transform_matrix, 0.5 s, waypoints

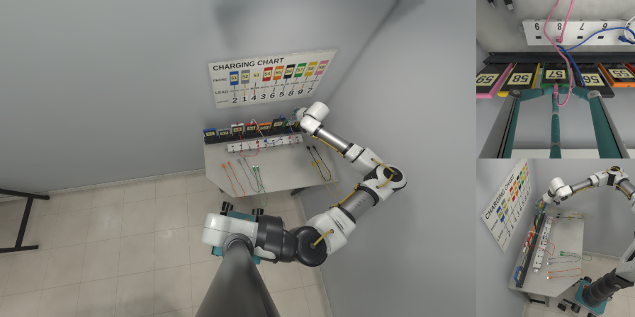R 713 -201 156, 46 17 -87, 11 96 25, 4, tips 0 -10 200, 8 7 200, -5 2 198. Base. Camera 37 2 1083, 35 8 -93, 20 -98 -1
matrix: -0.882 0.113 0.458 0.713 0.212 0.962 0.171 -0.201 -0.422 0.247 -0.872 0.156; gripper: 0.004; thumb: 0.000 -0.010 0.200; index: 0.008 0.007 0.200; middle: -0.005 0.002 0.198
base: 0.000 0.000 0.000

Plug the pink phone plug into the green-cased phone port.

matrix: -0.888 0.117 0.444 0.704 0.208 0.965 0.161 -0.204 -0.409 0.235 -0.882 0.167; gripper: 0.000; thumb: 0.000 -0.003 0.198; index: 0.000 0.000 0.197; middle: -0.001 0.000 0.197
